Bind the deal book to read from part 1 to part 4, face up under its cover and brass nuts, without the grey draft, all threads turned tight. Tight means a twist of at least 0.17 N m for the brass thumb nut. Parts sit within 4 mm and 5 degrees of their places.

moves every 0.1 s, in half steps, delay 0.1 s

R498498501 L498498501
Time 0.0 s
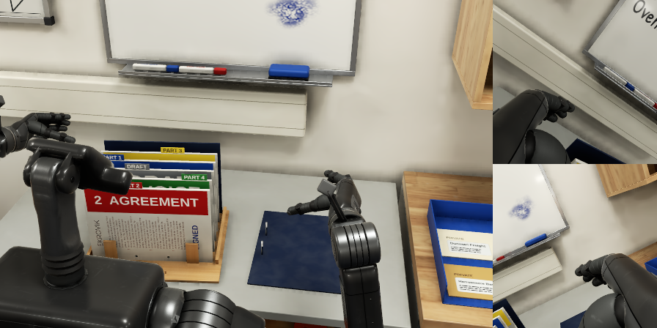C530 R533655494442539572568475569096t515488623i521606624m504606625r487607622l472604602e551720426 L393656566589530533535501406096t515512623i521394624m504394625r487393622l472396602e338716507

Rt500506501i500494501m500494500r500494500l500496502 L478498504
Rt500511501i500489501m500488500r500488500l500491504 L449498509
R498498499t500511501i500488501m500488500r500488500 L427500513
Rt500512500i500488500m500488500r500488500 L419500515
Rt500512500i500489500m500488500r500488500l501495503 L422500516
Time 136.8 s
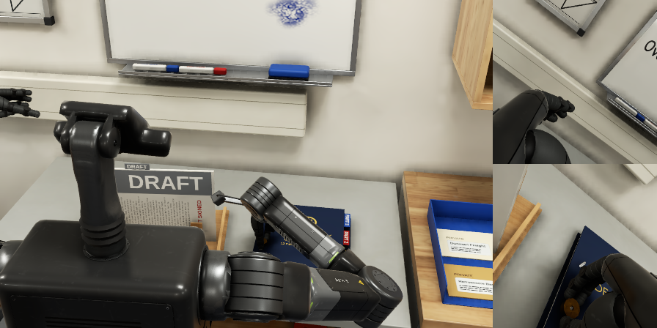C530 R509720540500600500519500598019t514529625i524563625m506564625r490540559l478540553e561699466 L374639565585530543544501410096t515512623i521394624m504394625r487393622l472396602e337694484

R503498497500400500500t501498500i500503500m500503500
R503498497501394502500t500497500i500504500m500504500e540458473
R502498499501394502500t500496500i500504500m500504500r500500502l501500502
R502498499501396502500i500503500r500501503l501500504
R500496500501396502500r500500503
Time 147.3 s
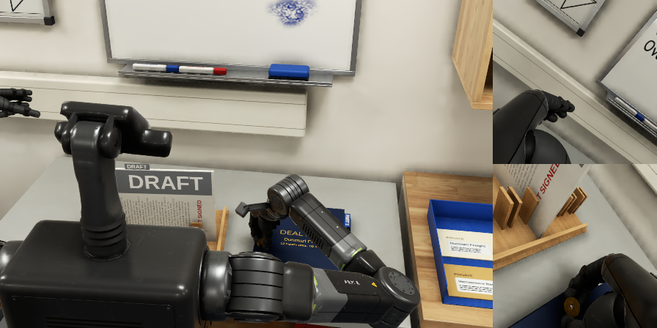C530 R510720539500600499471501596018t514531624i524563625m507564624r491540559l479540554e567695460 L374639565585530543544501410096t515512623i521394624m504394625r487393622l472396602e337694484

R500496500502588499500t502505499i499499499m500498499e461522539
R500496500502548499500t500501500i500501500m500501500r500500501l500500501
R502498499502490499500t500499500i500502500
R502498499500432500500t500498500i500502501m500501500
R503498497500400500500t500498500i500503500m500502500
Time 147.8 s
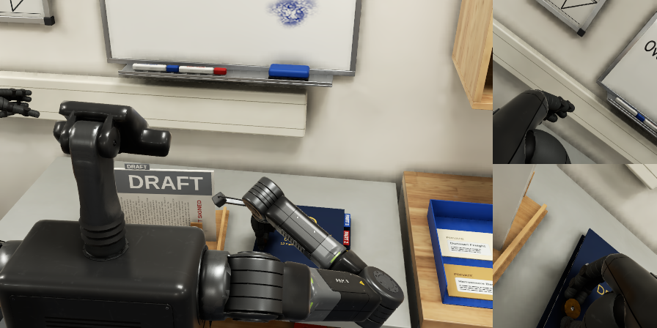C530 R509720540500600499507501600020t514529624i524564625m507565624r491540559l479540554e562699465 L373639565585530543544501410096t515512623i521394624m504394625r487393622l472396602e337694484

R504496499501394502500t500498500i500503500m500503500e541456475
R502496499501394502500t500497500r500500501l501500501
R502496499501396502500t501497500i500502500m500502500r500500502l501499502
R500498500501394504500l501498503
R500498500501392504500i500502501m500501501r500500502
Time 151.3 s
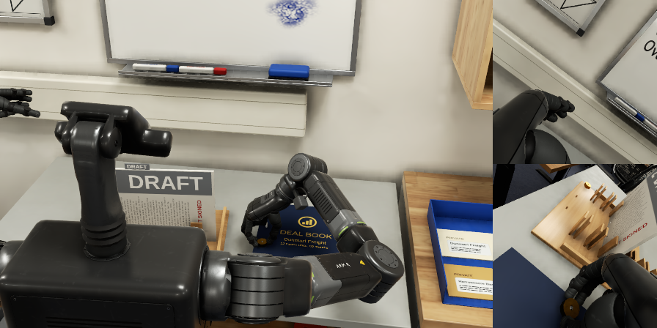C530 R510720540501600499401501512018t513531624i523564625m506563624r490540563l479539557e562689474 L374639565585530542544501410096t515512623i521394624m504394625r487393622l472396602e337694484

R499498496500594500500t504509498m500496499r500500497l500500498e539492442
R499498496500592500500t505509498i499495499r500500497l500500498
R499498496502592499500t506509498i499495499m499495499r500500497l500501498
R499498498502584499500t504506499i499497499m500497499r500500499l500500499
R498498499502554501500t501501500i500499500m500499500r500500501l500500501
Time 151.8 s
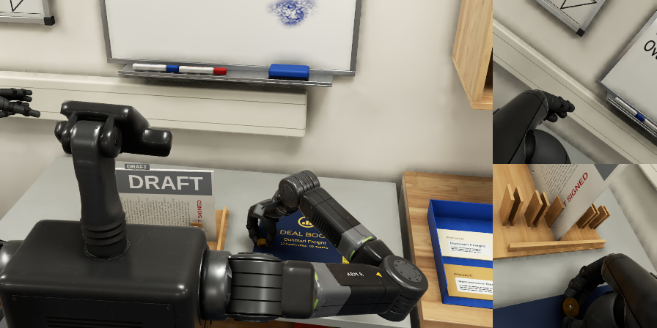C530 R510720540500600499442501582016t511531624i524563625m506563625r490540559l479540554e570688461 L374639565585530543544501410096t515512623i521394624m504394625r487393622l472396602e337694484

R498498499500512500500t501499500i500501500m500501500
R499498496500460500500t502499500i500502500m500502500
R499500496500422500500t502498500i500503500m500503500
R499498498500406500500t501498500i500503500
R500498500500404500500t501496500i500503500m500503500
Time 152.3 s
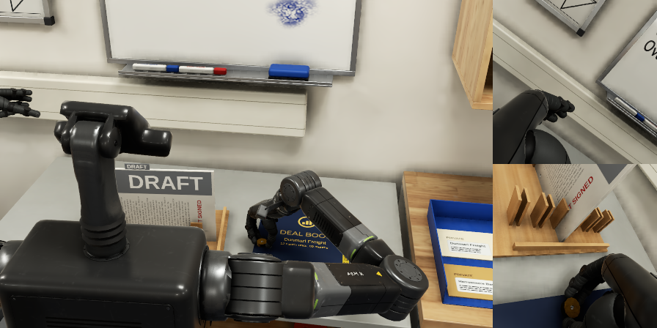C530 R510720539500600499426501567021t511529624i524566625m506566625r490540560l478540555e571688461 L374639565585530543544501410096t515512623i521394624m504394625r487393622l472396602e337694484

R500498500501402502500t502497500i500503500m500503500r500500502l500500502
R500498500501402502500t503500500i500499500m500499500r500501503
R499498498500402500500m500499500r500501503
R501498498500414500500t502503500i500497500m500497500r500500504l501499503
R501496498500452500500t501503500i500496500m500495500
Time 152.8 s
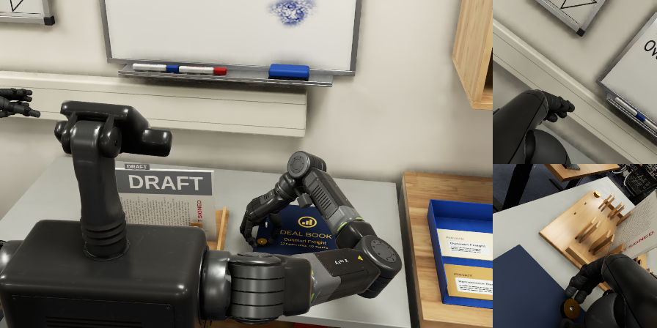C530 R509720540500600499401500485024t514527624i524566625m506567625r491541564l478540557e561687476 L374639565585530543544501410096t515512623i521394624m504394625r487393622l472396602e337694484

Ri500496500
R501498498499502498500t500498500i500496500m500496500
R501498498500506500500t501502500i499500500m500499500
Rt501506498i499499499m500498498r499500498l500501498
Rt501509498i499498499m500497498r500500497l500500497
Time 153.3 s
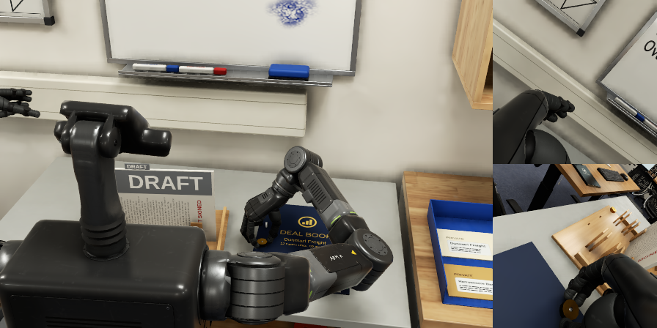C530 R509720540500600499403499475020t515528624i524563625m506563626r491540566l479539559e558686480 L374639565585530543544501410096t515512623i521394624m504394625r487393622l472396602e337694484

Ri500497499m500496498r500500497l501500497
Ri500496499r500500497l501500497
R501498498502506499500t501508498i499495499m500495498r500500497
R501498498502526499500t501515496i499492498m499492497r500500497l500500498
R501498498500544500500t502516496m499491497r500500497l500500498
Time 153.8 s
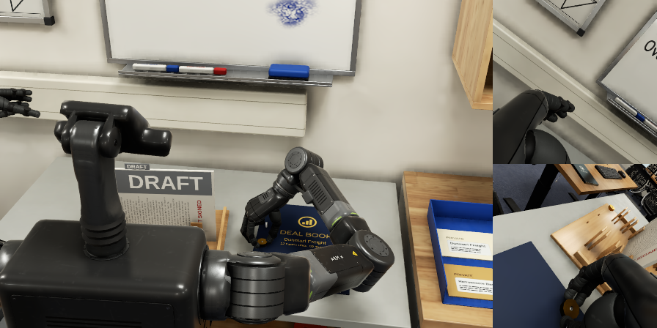C530 R509720540500600500402500478017t515530623i524562625m507562625r490540561l479539555e558687479 L374639565585530543544501410096t515512623i521394624m504394625r487393622l472396602e337694484

R501498498500552500500t503517495i499492497l500500498
R499498498500552500500t504517495i498491497m500491497r500501498l500501498
R500498500500552500500t506520494i498490497m500489496r500501498
R500498500500554500500t508523493i498489497m500488495l500501499
R501498498500554500500t508524491i498489496m499487494r499501499l500501499
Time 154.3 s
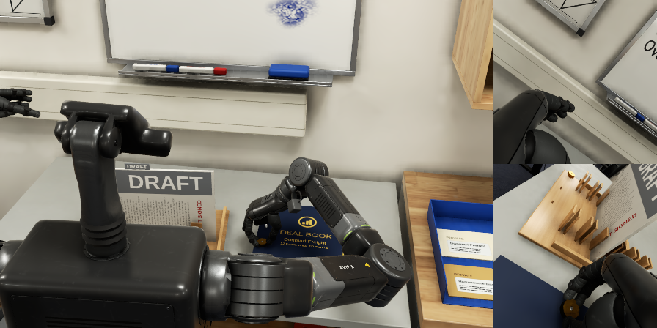C530 R509720540500600499403500525015t511531623i524561625m506561625r491541558l479540552e565688470 L374639565585530543544501410096t515512623i521394624m504394625r487393622l472396602e337694484

R501498498500554500500t509525491r499501499
R501498498500552500500l500501499
R501498498502552499500t511524491r500501499
R501498498502554499500
R501498498500548500500
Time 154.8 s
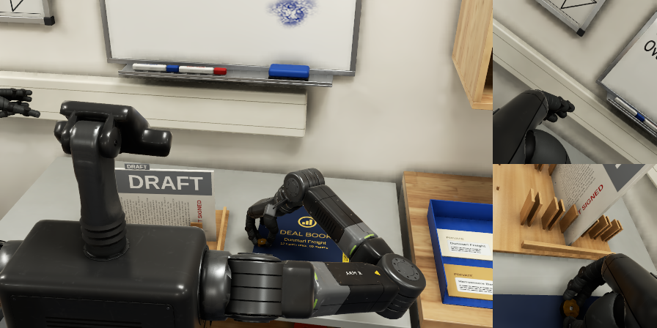C530 R509720540500600500425500567014t511531623i525561625m506562625r490542556l478542551e570688462 L374639565585530543544501410096t515512623i521394624m504394625r487393622l472396602e337694484

R500498500500528500500
R500498500500510500500
Rt513524491i497489496r500501500
hold
hold
R499498498500496500500t509516495i498492497m500491496
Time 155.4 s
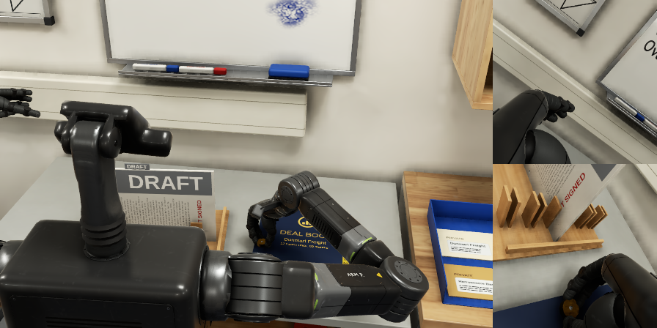C530 R510720540500600500438500578014t511531623i525561625m506561625r490543556l478542551e571688461 L374639565585530543544501410096t515512623i521394624m504394625r487393622l472396602e337694484

R499498498500494500500t502504499i500498499m500498499
R499498498500494500500t500499500i500501500m500501500
R501498498500496500500t500499500i500501500m500502500
R501500498500496500500t500499500i500502500m500502500
R501500498500496500500t501498500i500502500m500502500
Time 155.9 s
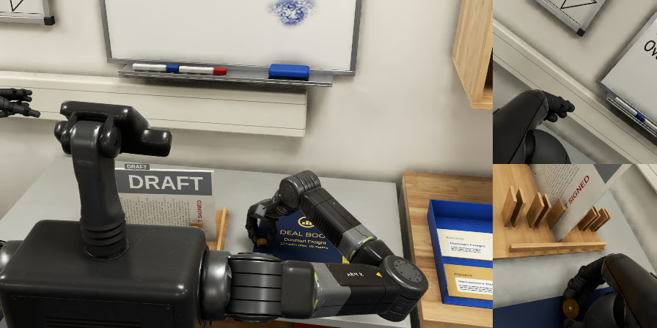C530 R510720540500600500434500575019t510529624i525562625m506564625r490543556l478542551e571688461 L374639565585530543544501410096t515512623i521394624m504394625r487393622l472396602e337694484

R499498498t502493500i500507500m500506500r500499502l500499501
Rt503494500i499507500m500506500r500500504l501497503
Rt503496501r500499504l501498505
Ri499502501r500497504
Rt502500501r500497504l500500502
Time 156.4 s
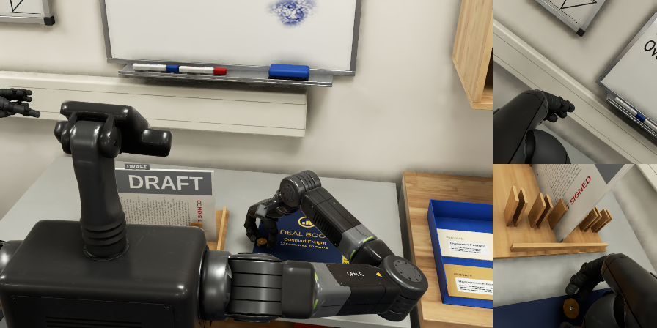C530 R509720540500600500433500574032t513523624i524570625m506570625r490542560l479539555e570688461 L374639565585530543544501410096t515512623i521394624m504394625r487393622l472396602e337694484

Rt501500500r500498503l500500502
R499496498r500500502
R490476492500498500500r500500502l500500502
R476458488500494500500l500500502e500484516
R456454481500492500500r500501501
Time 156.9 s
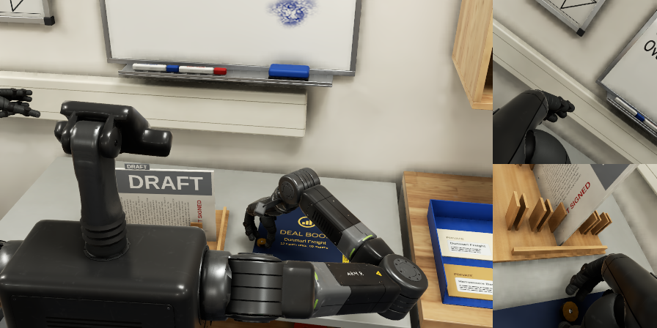C530 R508717539500600500432500573033t514523624i524570626m506570625r490539565l478539558e570688462 L374639565585530543544501410096t515512623i521394624m504394625r487393622l472396602e337694484

R439464473500490500500r500501501l501500502
R423472466500486500500
R413478461500484500500
R411478459500484500500
R409480460500484500500
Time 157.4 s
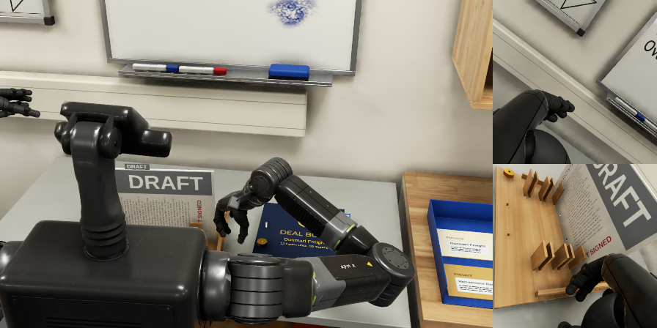C530 R489709531500600500424500565033t514523624i524570626m506570625r490540566l479539560e566687469 L374639565585530543544501410096t515512623i521394624m504394625r487393622l472396602e337694484

R407482462500484500500
R406484465500484500500
R404490474499484502500
R402496482499484502500
R403500492500484500500
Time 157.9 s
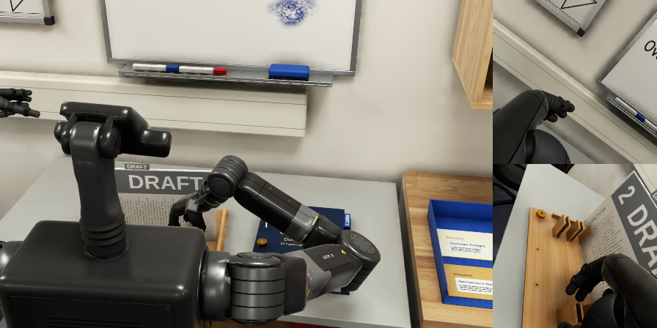C530 R464706523500600499415500553033t514523624i524570626m506570625r490540566l479539560e553689483 L374639565585530543544501410096t515512623i521394624m504394625r487393622l472396602e337694484

R401504499500484500500
R400508504501484502500
R400508504501484502500
R400508504502484501500
R402508503502484501500
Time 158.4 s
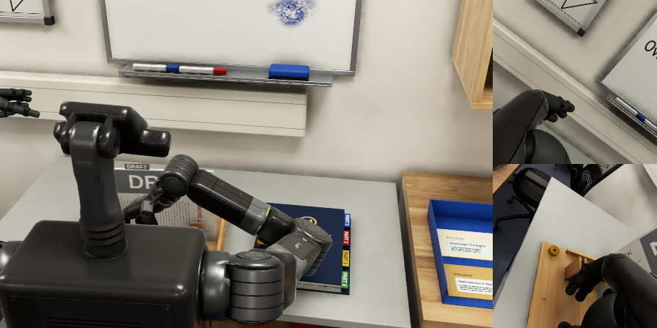C530 R437708523500600499408501540033t514523624i524570626m506570625r490540566l479539560e531691496 L374639565585530543544501410096t515512623i521394624m504394625r487393622l472396602e337694484

R402510503501484502500
R404510505501484502500
R414514504502486501500
R426522503502488501500
R451532501501492502500e462492504
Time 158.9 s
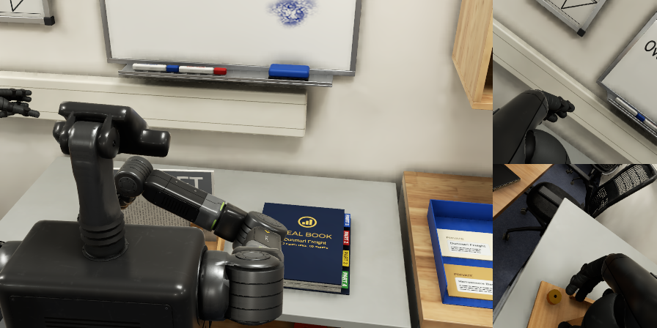C530 R411712525500600499404500526033t514523624i524570626m506570625r490540566l479539560e508690502 L373639565585530543544501410096t515512623i521394624m504394625r487393622l472396602e337694484

R471538499501494502500e485488504
R490526501e497492503
hold
R501498498
hold
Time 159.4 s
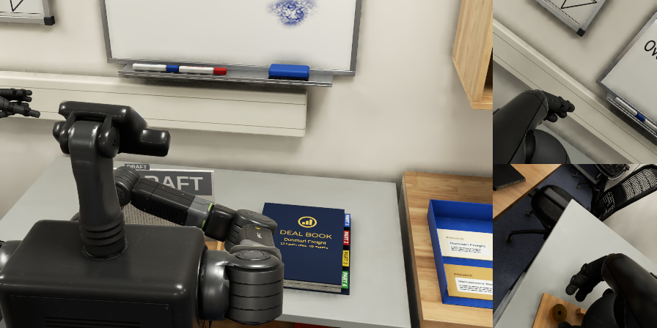C530 R405718525500600499403500523033t514523624i524570626m506570625r490540566l479539560e503688502 L374639565585530543544501410096t515512623i521394624m504394625r487393622l472396602e337694484

hold
hold
hold
R504496499
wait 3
R503514497
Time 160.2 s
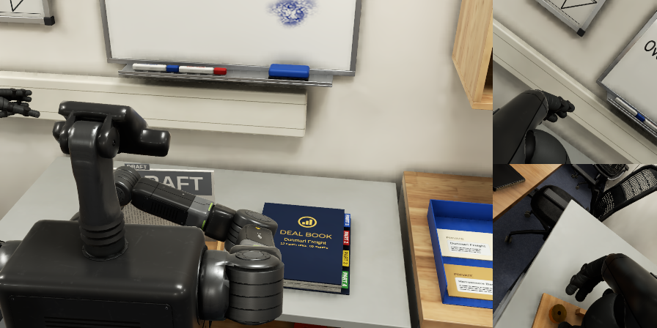C530 R405718525500600500403500523033t514523624i524570626m506570625r490540566l479539560e503688502 L374639565585530543544501410096t515512623i521394624m504394625r487393622l472396602e337694484

R503530497
R503536497
R501530498t501503500i500496500m500497500
R501518498t501505500i500494500m500495500
R501508498t500505500i500494500
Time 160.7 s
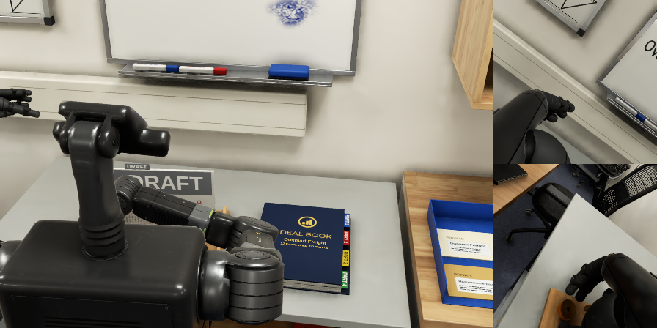C530 R406725525500600499403500523031t515523624i524570626m506570625r490540566l479539560e503692501 L374639565585530543544501410096t515512623i521394624m504394625r487393622l472396602e337694484

Rt500505500i500493500m500495500
Rt500504500i500494500m500495500
Rt500504500i500493500m500495500
Rt500501500i500497499m500499500
Rt501507498i499496498m500498499r500500499l500500499
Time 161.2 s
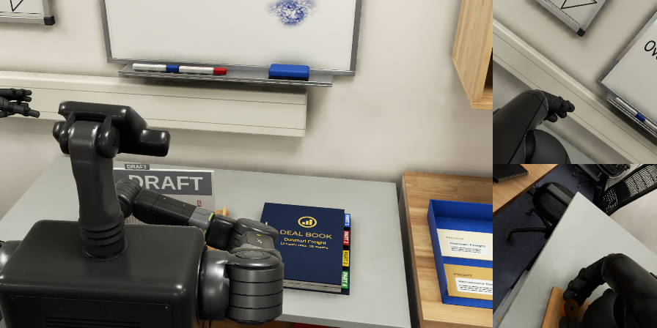C530 R406726525500600500403500523018t515528625i524561626m506563626r490540566l479539560e504692500 L374639565585530543544501410096t515512623i521394624m504394625r487393622l472396602e337694484

Rt501513496i498494497m500496497r500500497l500500497
Rt502516495i498492497m500494497
Rr500500497l501500497
R501494498m500493498r500500497l501500497
R506474498r500500497
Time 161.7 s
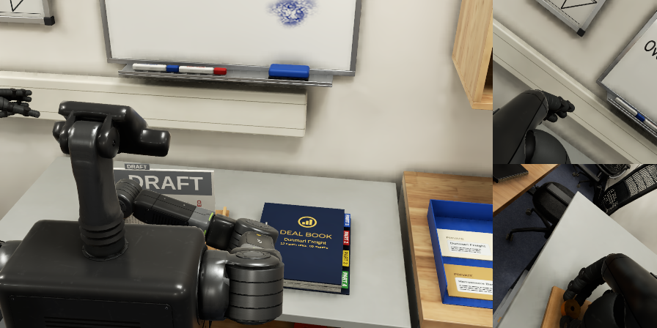C530 R406726525500600500403500523016t515530624i524560625m506562625r490540563l479539557e504692500 L374639565585530543544501410096t515512623i521394624m504394625r487393622l472396602e337694484

R512450499r500500497l500500498
R530444496500496500500r500500497l500500498
R550452493500494500500
R577468492500492500500r499501498l500501498
R595480492500490500500
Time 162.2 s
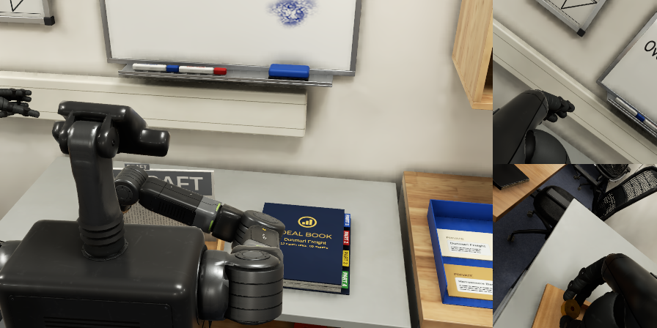C530 R411716524500600500402500521016t515530624i524560625m506562625r491540558l479539553e508689502 L373639565585530543544501410096t515512623i521394624m504394625r487393622l472396602e337694484

R607490490500488500500
R613494489500486500500r500501499l500501499
R613496489498486499500
R613496489498486499500
R613494491500486500500r500502499l500501499
